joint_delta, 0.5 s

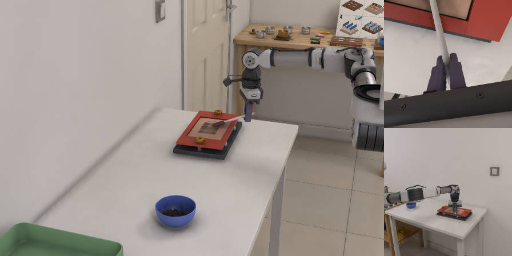R joints 85 103 -99 83 105 -81 -32, 670 -404 70, 4 1 -100, 46 -89 1, 7. Torso joints 573. Base. Camera 276 1358 825, 30 -86 -41, -95 -33 0

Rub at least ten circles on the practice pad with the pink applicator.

R506519498577501507569493 B500500500
